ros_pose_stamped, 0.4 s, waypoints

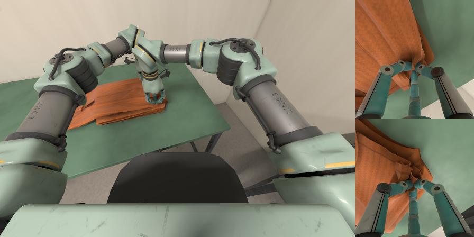R 532 109 856, 8 2 -100, -94 -32 -8, 4, tips 0 -14 144, 8 1 146, -8 0 146. L 710 169 859, 23 -2 -97, 92 32 21, 4, tips 0 5 146, 11 -7 144, -10 -7 146. Base. Head 0 52. Camera 102 2 1274, 61 0 -79, 0 -100 0
right_pose: {position: {x: 0.5321, y: 0.1095, z: 0.8564}, orientation: {x: -0.811, y: 0.584, z: -0.026, w: 0.034}}
right_gripper: {position: 0.0035}
right_thumb: {thumb_x: 0.0000, thumb_y: -0.0137, thumb_z: 0.1437}
right_index: {index_x: 0.0079, index_y: 0.0009, index_z: 0.1457}
right_middle: {middle_x: -0.0076, middle_y: 0.0000, middle_z: 0.1456}
left_pose: {position: {x: 0.7099, y: 0.1686, z: 0.8595}, orientation: {x: 0.580, y: 0.807, z: 0.057, w: 0.100}}
left_gripper: {position: 0.0041}
left_thumb: {thumb_x: 0.0000, thumb_y: 0.0053, thumb_z: 0.1463}
left_index: {index_x: 0.0107, index_y: -0.0074, index_z: 0.1442}
left_middle: {middle_x: -0.0099, middle_y: -0.0067, middle_z: 0.1456}
base: {forward: 0.0000, left: 0.0000, turn_left: 0.000}
head: {pan: 0.000, tilt: 0.909}

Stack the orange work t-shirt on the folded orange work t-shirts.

right_pose: {position: {x: 0.5258, y: 0.1053, z: 0.8579}, orientation: {x: -0.811, y: 0.584, z: -0.022, w: 0.027}}
right_gripper: {position: 0.0401}
right_thumb: {thumb_x: 0.0000, thumb_y: -0.0309, thumb_z: 0.1468}
right_index: {index_x: 0.0260, index_y: 0.0154, index_z: 0.1468}
right_middle: {middle_x: -0.0265, middle_y: 0.0155, middle_z: 0.1466}
left_pose: {position: {x: 0.7064, y: 0.1658, z: 0.8620}, orientation: {x: 0.580, y: 0.808, z: 0.050, w: 0.090}}
left_gripper: {position: 0.0407}
left_thumb: {thumb_x: 0.0000, thumb_y: 0.0309, thumb_z: 0.1465}
left_index: {index_x: 0.0267, index_y: -0.0151, index_z: 0.1466}
left_middle: {middle_x: -0.0266, middle_y: -0.0154, middle_z: 0.1468}
base: {forward: 0.0000, left: -0.0001, turn_left: 0.000}
head: {pan: -0.003, tilt: 0.908}
